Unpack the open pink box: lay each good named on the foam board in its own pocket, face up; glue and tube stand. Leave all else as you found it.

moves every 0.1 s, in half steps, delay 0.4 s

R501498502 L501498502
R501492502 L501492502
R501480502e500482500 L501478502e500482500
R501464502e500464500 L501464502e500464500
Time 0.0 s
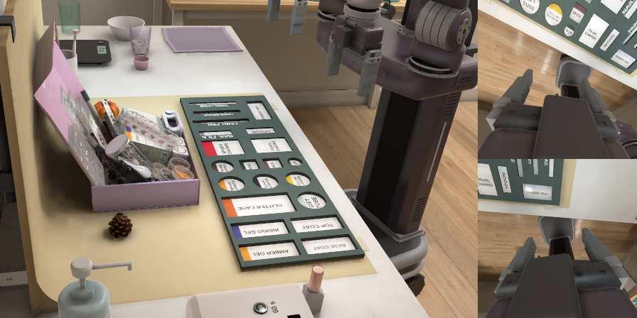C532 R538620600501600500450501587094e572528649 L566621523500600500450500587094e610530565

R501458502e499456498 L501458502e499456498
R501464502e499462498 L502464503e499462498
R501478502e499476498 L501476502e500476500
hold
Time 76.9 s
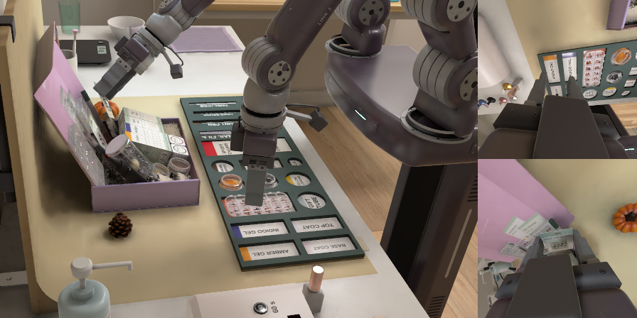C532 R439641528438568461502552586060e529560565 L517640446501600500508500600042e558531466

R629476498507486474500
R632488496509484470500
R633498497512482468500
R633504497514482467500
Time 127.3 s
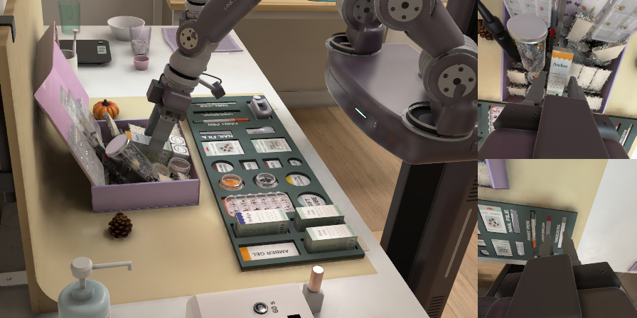C532 R486641573501600499447501585022e535534576 L467651499466594492475500597046e537549497

hold
hold
L503498501500500500497
hold
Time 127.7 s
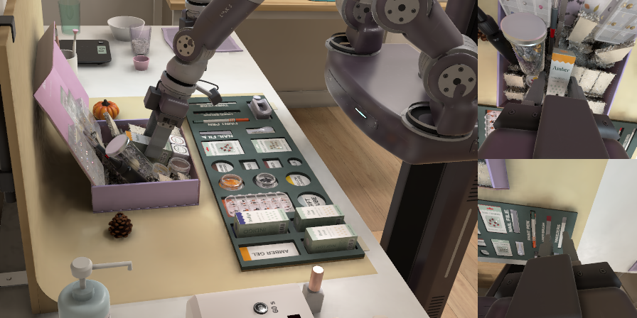C532 R487641574500600499447501585022e535534576 L466653499466594492475499597046e535551496

L502498499500500500497
L502498499
L502498499500500500497
hold
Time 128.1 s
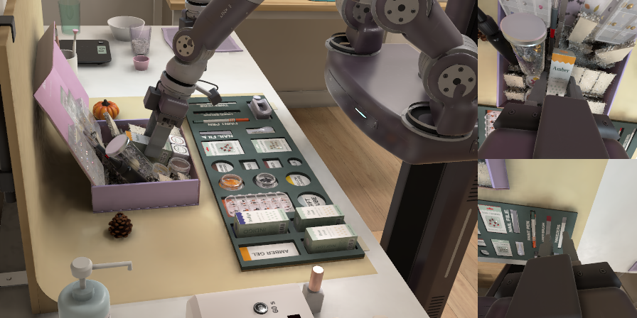C532 R486641574501600499447501585022e535534576 L466653499466594492475500597040e535551497

L502498499501500502497
hold
hold
hold
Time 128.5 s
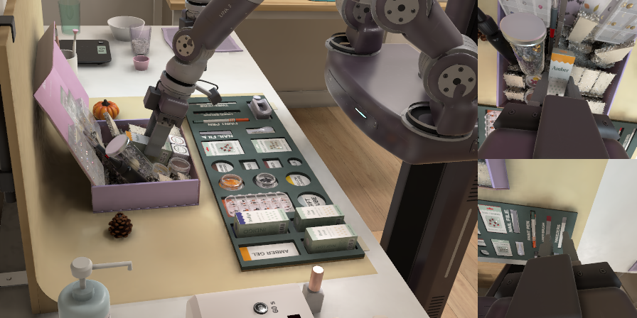C532 R486641574501600499447501585022e535534576 L466653499466594492475500597035e535551497

hold
L502480499
L502456499500500500500
L504424499499500498500
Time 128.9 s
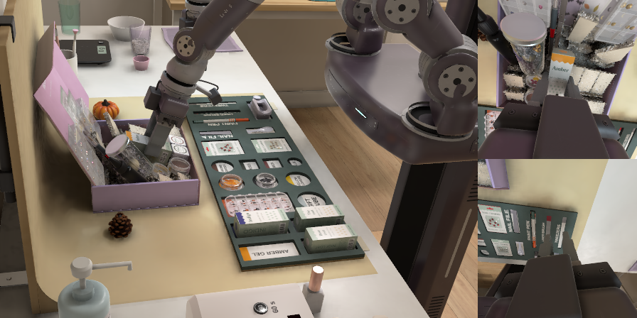C532 R487641574501600499447501585022e535534576 L466653499466594492475499597034e535551496

L510402493499500496500
L528396477502500492500
L549408455502500489500
L572440435504500488500
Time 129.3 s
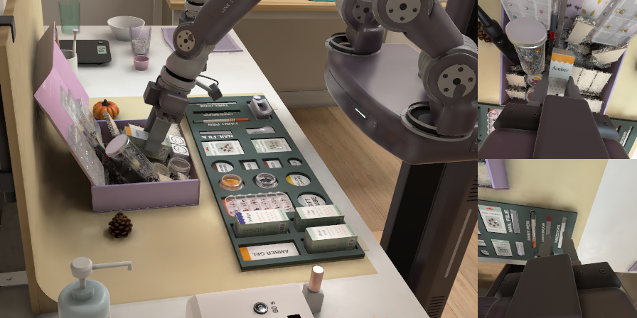C532 R486641573501600499447501585022e535534576 L466649499466594492475499597034e537548496

L588472419503500486500
L595492412503500486500
L597498411503500486500
L597500411503498483500
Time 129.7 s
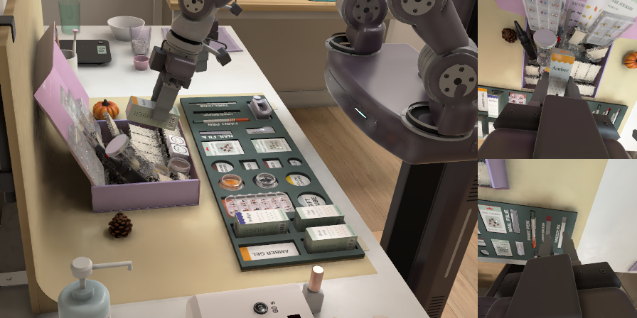C532 R486641574501600499447501585022e535534576 L472630494470595493475500597034e546536492

L597500411503498483500
L597500411502500484500
L597500411502500484500
L597504411502500484500
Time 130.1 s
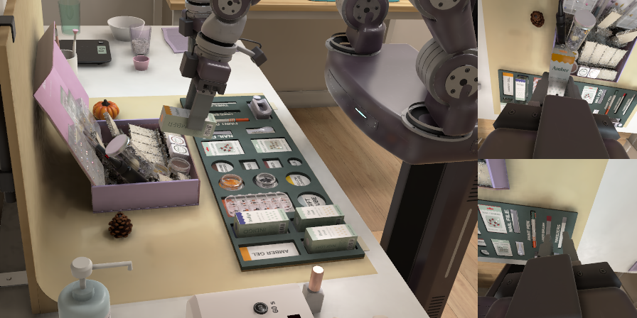C532 R487641573501600499447501585022e535534576 L491626477478598495476499597034e557527483

L593516416503500486500
L579550430501500487500
L559584448499500488500
L533606471
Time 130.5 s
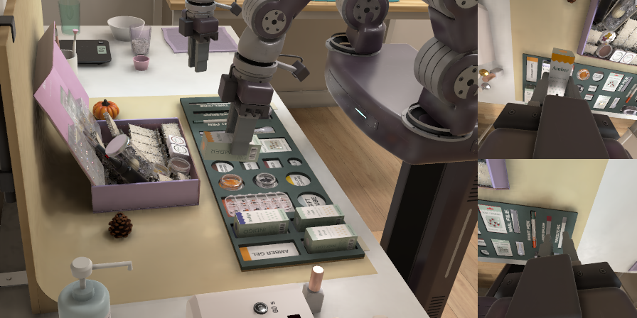C532 R487641573501600499447501585022e535534576 L510626459489599498475499597034e566523475

L515610490499498496500
L507594500
L506568501
L503536501
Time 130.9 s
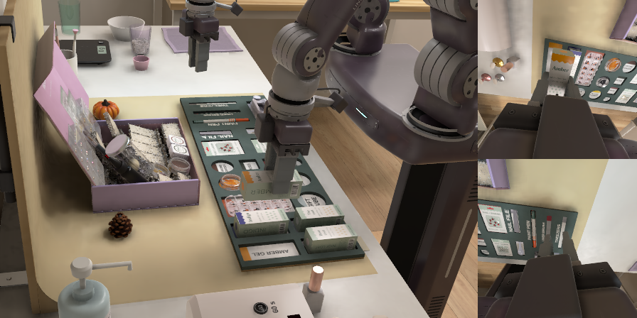C532 R487641573500600499447501585022e535534576 L526636444497600500476499597034e566526466

L503512501
hold
hold
L504512502501502497500
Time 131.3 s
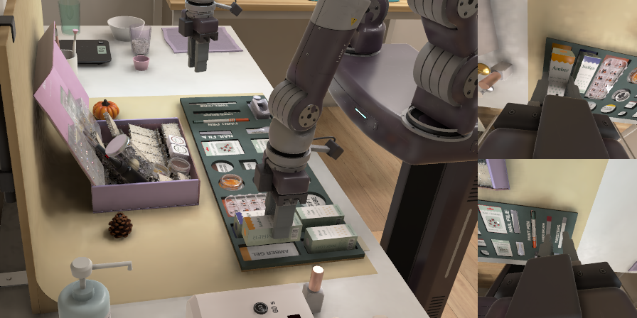C532 R486641573501600499447501585022e535534576 L528656443499600500475500597034e555537459

L504524502
L504526502
L503518501500500500512
L503510501
